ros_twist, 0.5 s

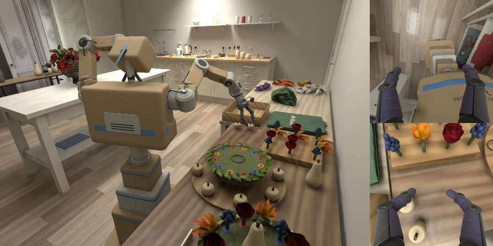R 348 -601 98, -26 -46 -85, -87 49 0, 64, tips 0 -41 146, 0 40 146. L 252 130 315, 0 0 -100, 0 -100 0, 126, tips 0 75 146, 0 -74 147. Base. Camera -900 -555 648, 87 27 -42, 27 -96 -4

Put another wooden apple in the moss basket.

right_twist: {linear: {x: 0.113, y: 0.105, z: -0.021}, angular: {x: 0.35, y: -0.12, z: 0.59}}
right_gripper: {position: 0.064}
right_thumb: {thumb_x: 0.000, thumb_y: 0.000, thumb_z: 0.000}
right_index: {index_x: 0.000, index_y: 0.000, index_z: 0.000}
left_twist: {linear: {x: 0.000, y: 0.001, z: 0.000}, angular: {x: 0.00, y: 0.00, z: 0.00}}
left_gripper: {position: 0.126}
left_thumb: {thumb_x: 0.000, thumb_y: 0.000, thumb_z: 0.000}
left_index: {index_x: 0.000, index_y: 0.000, index_z: 0.000}
cmd_vel: {linear: {x: 0.000, y: 0.000}, angular: {z: 0.000}}
